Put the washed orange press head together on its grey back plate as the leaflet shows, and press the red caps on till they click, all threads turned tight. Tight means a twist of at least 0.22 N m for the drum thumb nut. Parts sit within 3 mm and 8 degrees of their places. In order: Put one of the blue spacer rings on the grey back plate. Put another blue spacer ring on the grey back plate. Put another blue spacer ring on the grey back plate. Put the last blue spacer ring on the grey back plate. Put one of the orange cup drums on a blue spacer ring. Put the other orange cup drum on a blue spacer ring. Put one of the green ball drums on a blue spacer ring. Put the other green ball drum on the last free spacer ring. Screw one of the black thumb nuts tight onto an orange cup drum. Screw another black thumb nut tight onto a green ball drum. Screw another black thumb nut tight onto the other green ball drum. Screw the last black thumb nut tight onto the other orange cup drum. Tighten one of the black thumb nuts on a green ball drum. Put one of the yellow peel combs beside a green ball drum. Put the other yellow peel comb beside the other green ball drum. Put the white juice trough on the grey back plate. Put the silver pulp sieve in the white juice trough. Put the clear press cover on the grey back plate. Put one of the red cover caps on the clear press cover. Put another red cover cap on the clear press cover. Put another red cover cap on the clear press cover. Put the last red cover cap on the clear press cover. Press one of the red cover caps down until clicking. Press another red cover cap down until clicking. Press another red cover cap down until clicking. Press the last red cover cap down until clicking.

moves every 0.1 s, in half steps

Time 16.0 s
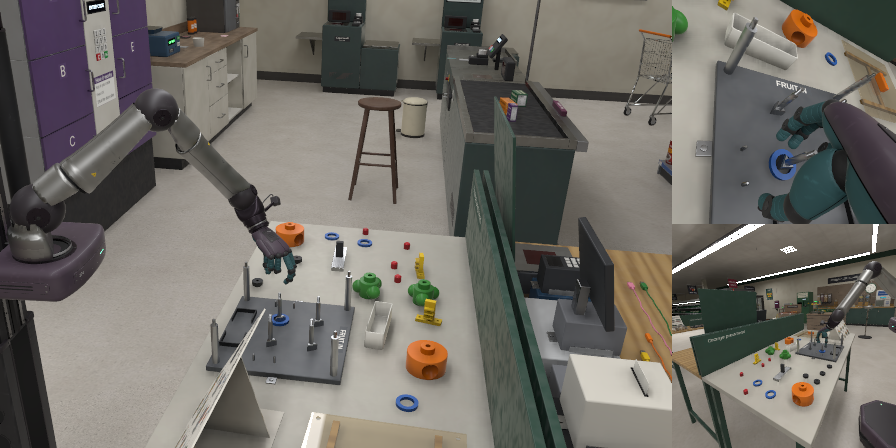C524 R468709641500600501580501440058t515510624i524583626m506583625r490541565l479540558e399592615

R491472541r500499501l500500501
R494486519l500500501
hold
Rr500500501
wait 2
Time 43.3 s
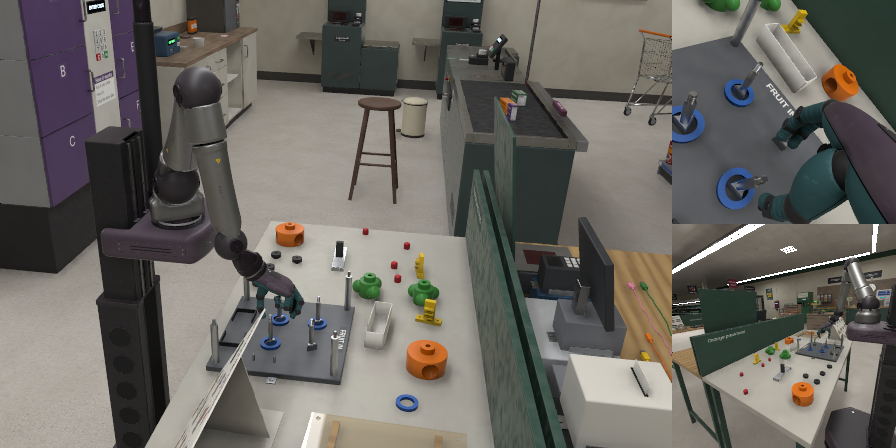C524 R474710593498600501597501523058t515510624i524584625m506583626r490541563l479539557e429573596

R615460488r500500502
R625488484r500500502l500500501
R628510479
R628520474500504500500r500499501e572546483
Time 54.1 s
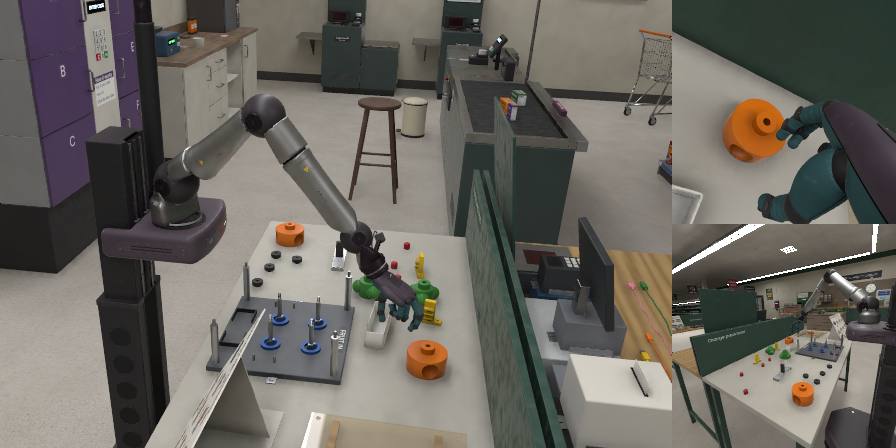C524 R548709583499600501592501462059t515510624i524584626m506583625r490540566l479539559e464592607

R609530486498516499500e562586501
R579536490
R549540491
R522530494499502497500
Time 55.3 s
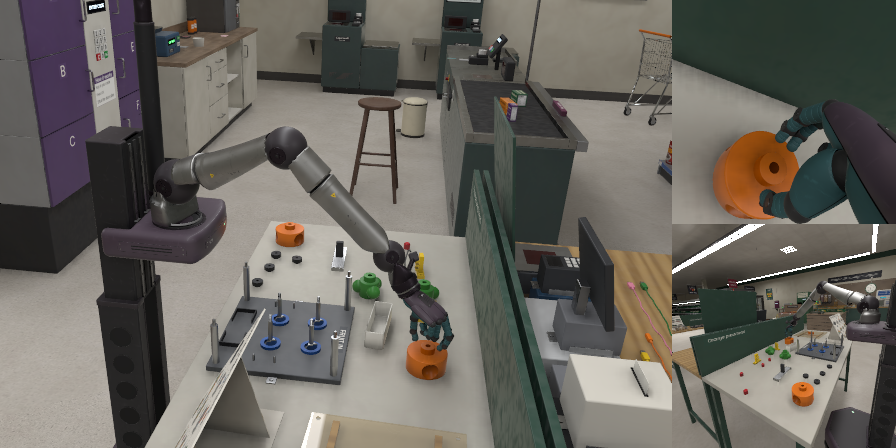C524 R565720581500600500589500455051t515514624i524580626m506579625r490540566l479539559e475609606

R497522501t500504500i500494500m500495500
R497512501t500504500i500494500m500495500
Rt500504500i500494500m500495500
Rt500504500i500494500m500495500
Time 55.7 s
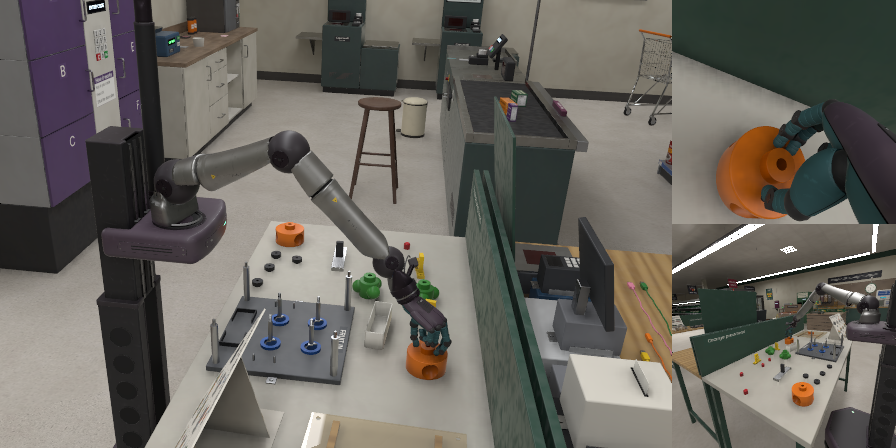C524 R565724580500600500589500455040t515518624i524573626m506573625r490540566l479539559e477611607

Rt500504500i500493500m500495500
Rt500504500i500493500m500495500
Rt500505500i499499500m500501500
Rt500501500i499497499m500499500
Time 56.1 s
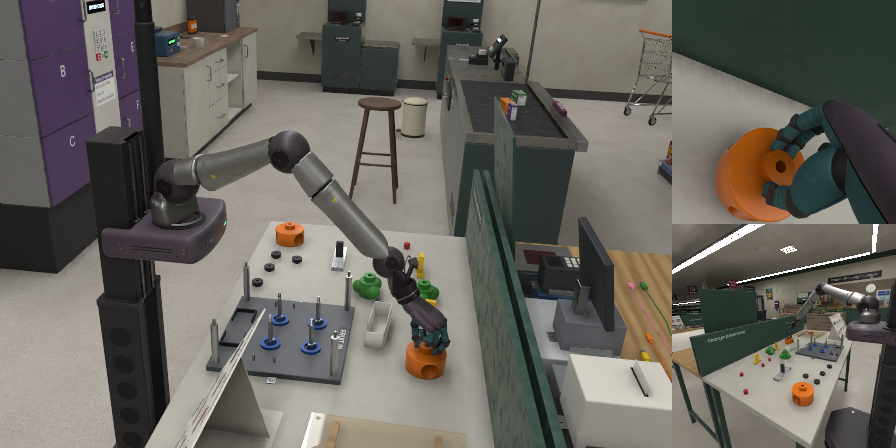C524 R565724581500600500589500455031t515522625i524568626m506569625r490540566l479539559e477611607

Rt501511498i499493498m500495498r500500499l500501499
Rt501519495i499488497m500490497r500500497l500501498
R498492499t502526492i498485496m500488496l501500497
R497478501r500500497l501500497
R493458500t503526492i498484495m499488496r500500497
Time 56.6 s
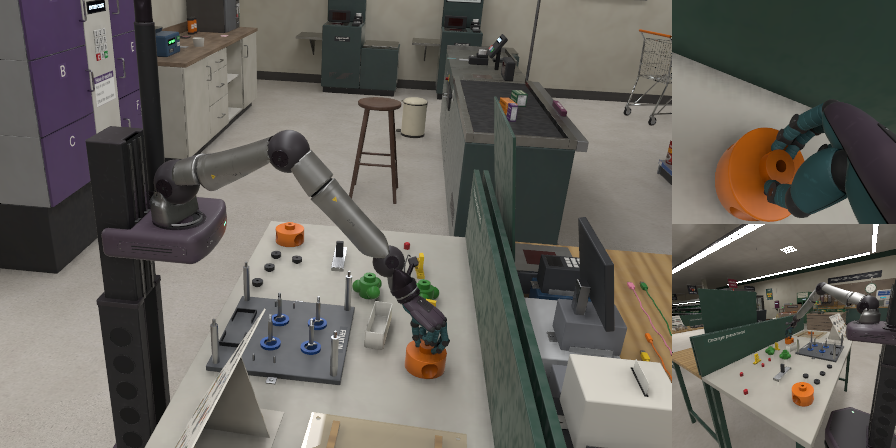C524 R565722581500600500589500455027t515524624i524566626m507566625r490540562l479539556e476611607

R483436502500498500500r500500497l500500498
R460422505500494500500r500500497l500500498
R436418507500490500500
R411424511500486500500r500501497l500501498
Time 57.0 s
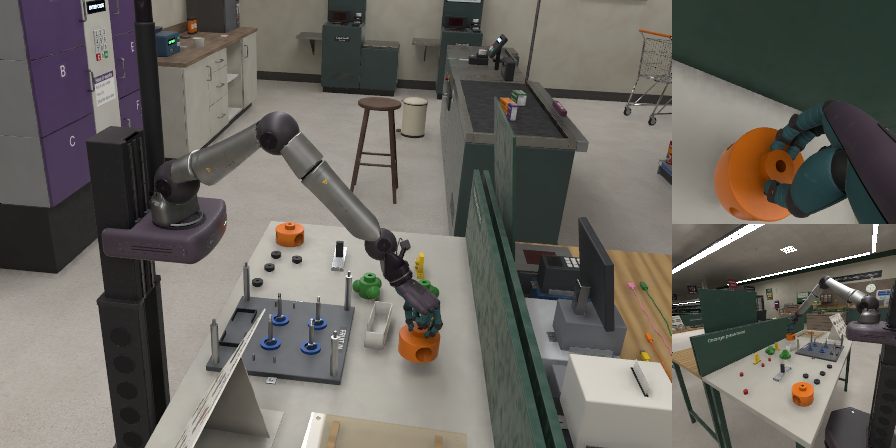C524 R558710581500600500591500458026t515524624i525565626m506565625r490540559l479539553e470600606

R394434516500482500500
R383444516500482500500
R377454517500482500500m500490496r499501499l500501499
R374460518500482500500
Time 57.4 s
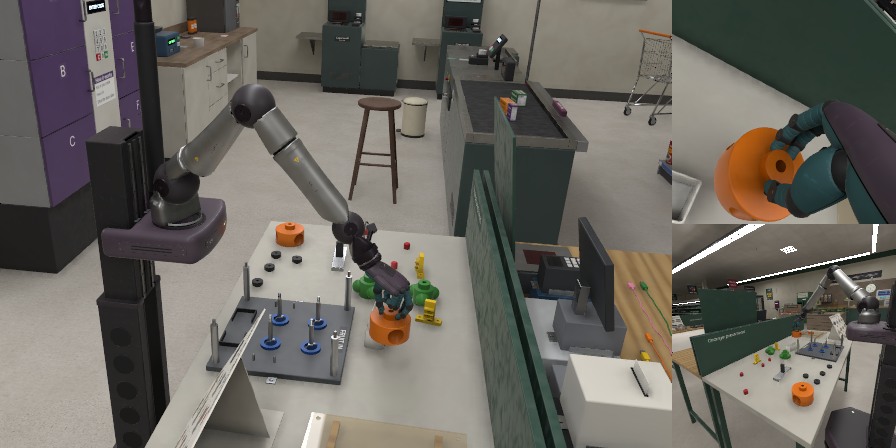C524 R539701584501600500595499468026t515524624i525565626m506565625r490541557l478541552e457585605

R372466519502482501500
R372468519502482501500r500501499l500501499
R370472518501482503500
R372474519499482502500
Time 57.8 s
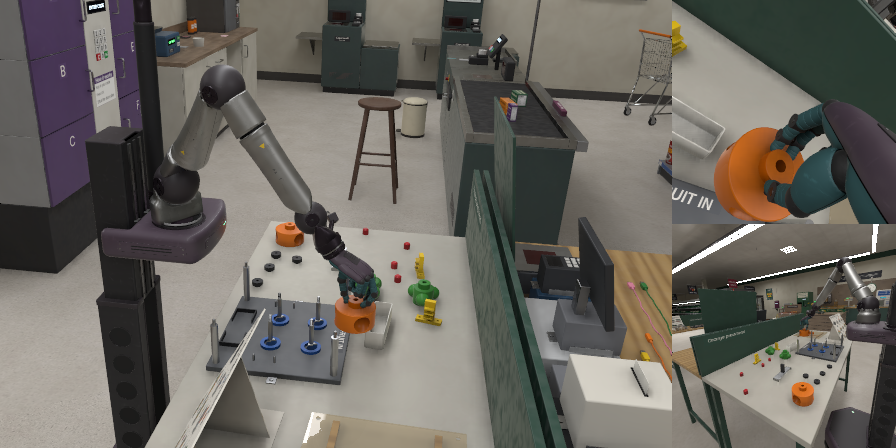C524 R520697587500600500597500476026t515524624i525565626m506565625r490542556l478542551e441574603

R374476518500482500500
R382480517500484500500
R394486516502488501500
R419498513e446486497
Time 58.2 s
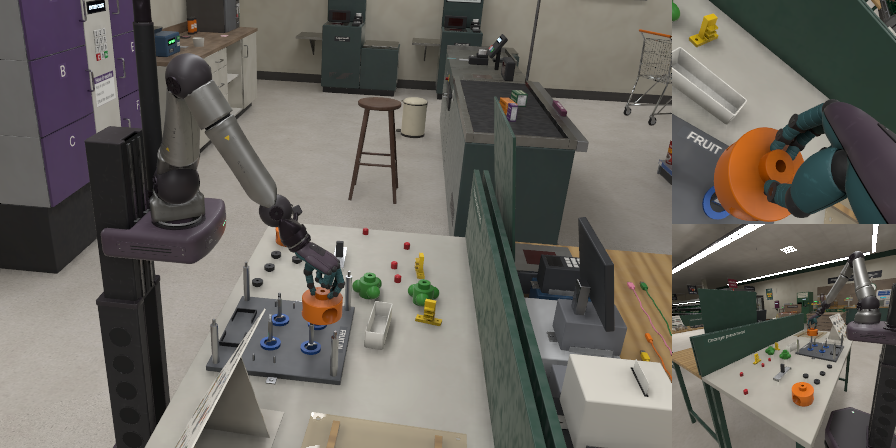C524 R498693590500600500599500486026t515524624i525565626m506565625r490542556l478542551e423569600

R447514509t504526492i496484495r500501500e491494508
R472520505e515498513
R489514503e515502506
Re506502501
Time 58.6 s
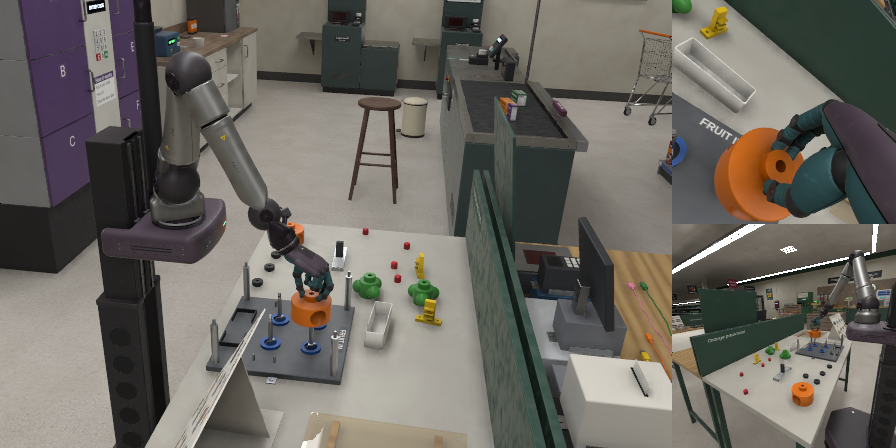C524 R493696591500600500599500487026t515524624i524566626m506565625r490543556l478542551e422568602

hold
hold
hold
R500502500
R500504500499502497500
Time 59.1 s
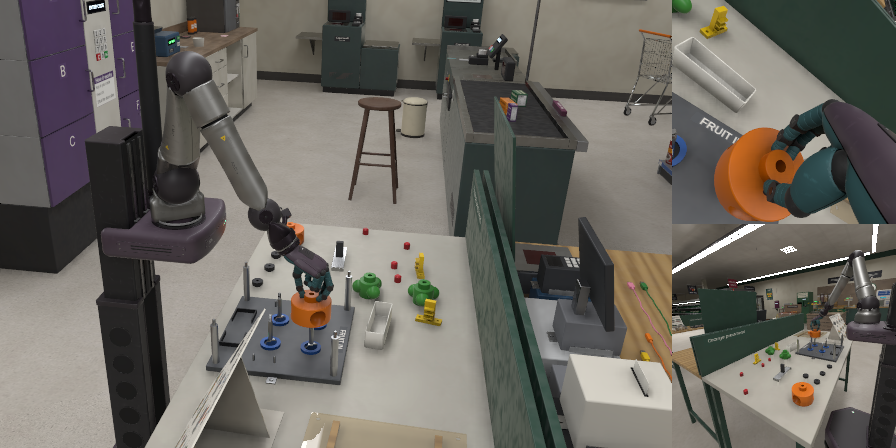C524 R493696591500600500599500487026t515524624i524566626m506565625r490543556l478542551e423568602

R500510500
R500512500
R498516499
R498518499
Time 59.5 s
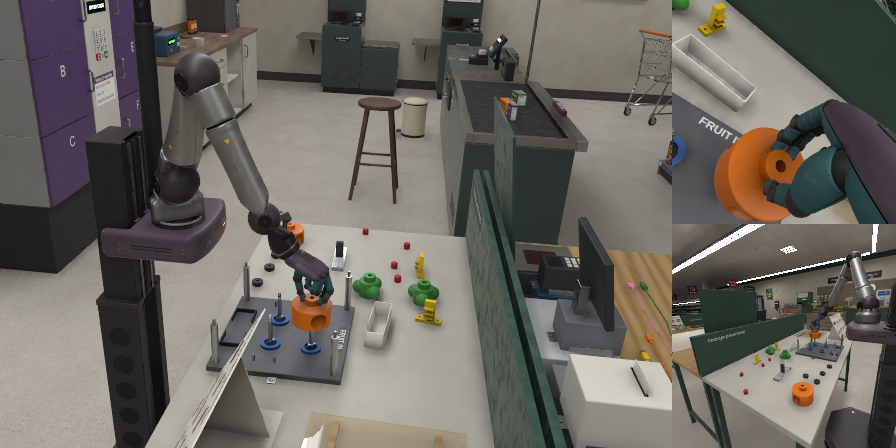C524 R494699591501600500599499486026t515524624i524566626m506565625r490543556l478542551e427568603

R497522501
R497530501
R497546501
R497560501
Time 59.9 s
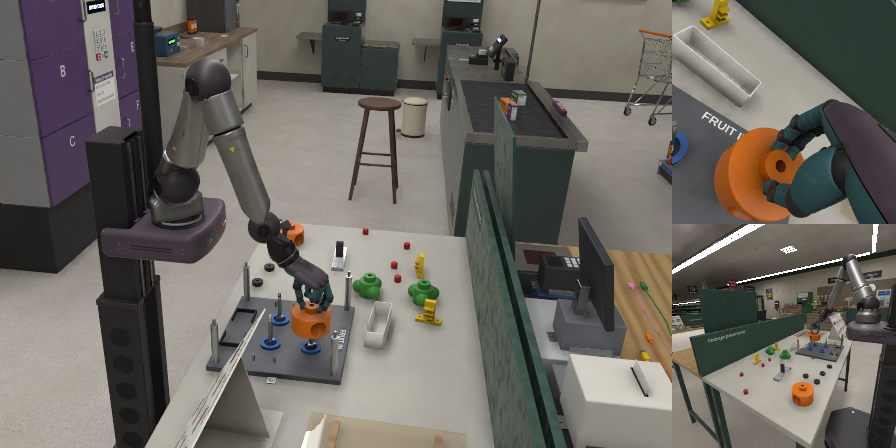C524 R493705591501600500599499486026t515524624i524566626m506565625r490543556l478542551e433571602

R497562501
R497558501
R497544501
R497532501
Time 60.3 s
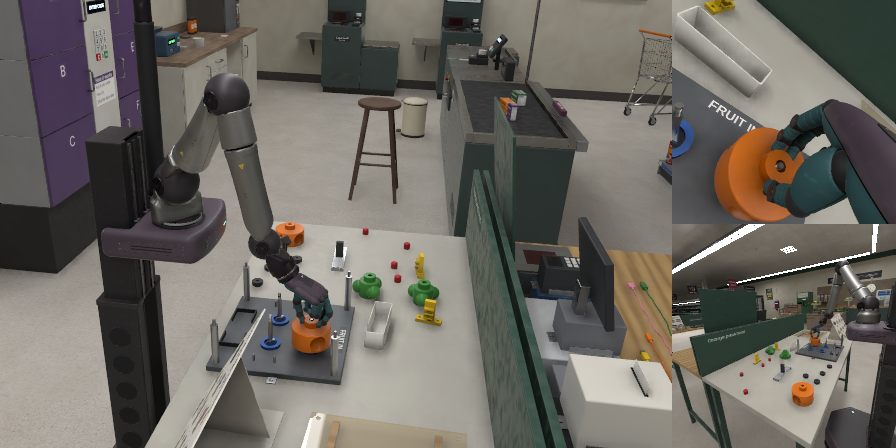C524 R493715591501600500599499486026t515524624i524566626m506565625r490543556l478542551e443578599

R497520501
R497514501
hold
hold
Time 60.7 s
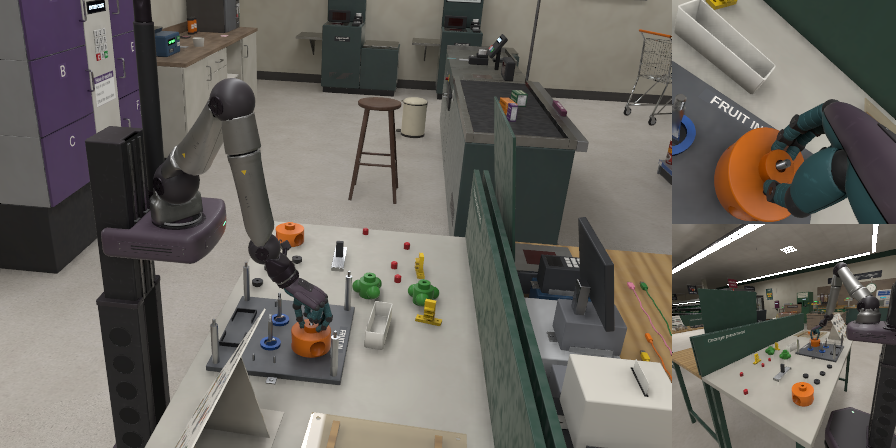C524 R493718591501600500599499486026t515524624i524566626m506565625r490543556l478542551e446581598

hold
R497500501500498500500t502520494i498488496m500492497
Rt501507499i499496499m500497499
R498498499t500499500i500501500m500501500
R499496502t500497500i500503500m500503500
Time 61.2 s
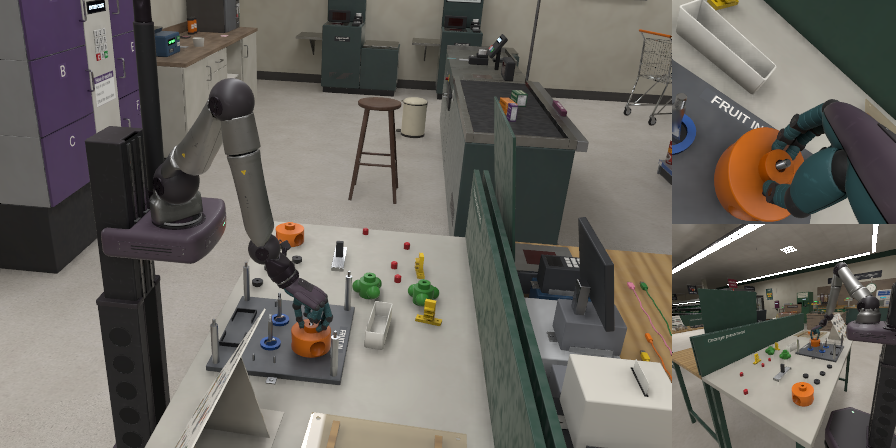C524 R493718591501600500599499487029t516522625i524567626m506567625r490543556l478542551e446581598

R498480503t500495500i500505500m500505500
R497460510t500486500i500517499m500516500r500498503l500498504
R494440527500492500500t500489500i500513499m500514500r500497504l500499503
R489432551500482500500t500494500m500509500r500499505l501498506
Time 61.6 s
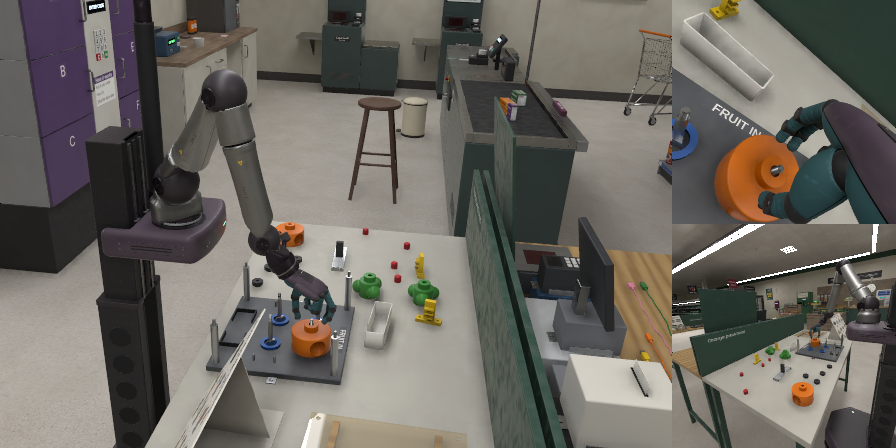C524 R493711593501600500599499489055t515511625i524582625m506581625r490541559l478541554e442577600

R485438583500466500500i500501500r500499503l501500503
R480450608500452500500t500501500l500500503
R477468625500440500500i500499500m501500500r500500502l500500502
R476480631500432500500r500500502
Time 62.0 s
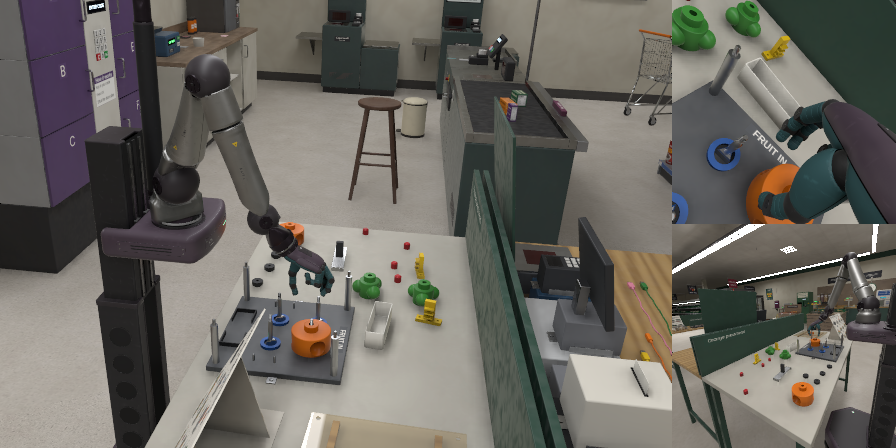C524 R491703608501600500599499512055t515511625i524582625m506582625r490540562l478540557e432570605

R476492634500428500500t500501500r500500502
R476498634502428501500r500500502l500500501
R475504636502428501500r500500502
R476506634502428501500r500500502
